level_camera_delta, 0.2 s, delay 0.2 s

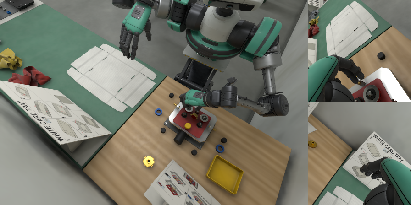R -39 407 464, 0 100 0, -54 0 -84, 96, tips 15 -12 123, 21 106 124, 4 106 125, -13 107 122, -28 104 102. L 189 636 345, 0 100 0, 80 0 -60, 48, tips 15 -15 124, 23 -78 125, 6 -78 125, -10 -40 66, -22 -40 59. Base. Camera 766, 2 87 49, 100 -3 0

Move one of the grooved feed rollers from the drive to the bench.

R500500500 L500523500500500500494t500496500i500504500m500503500r500500500l500500499 B500500500
